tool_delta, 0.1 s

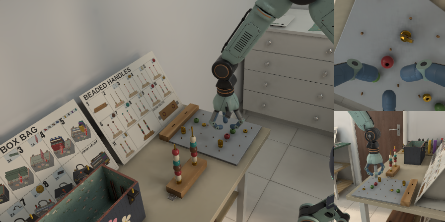R 149 737 951, 1 100 -1, -84 2 54, 31, tips 0 -24 132, 20 12 132, -21 12 133. Base. Camera 1610, -6 56 83, 99 10 0

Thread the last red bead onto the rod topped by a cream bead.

R496500517500499501499i500499500m500500500 B500500500
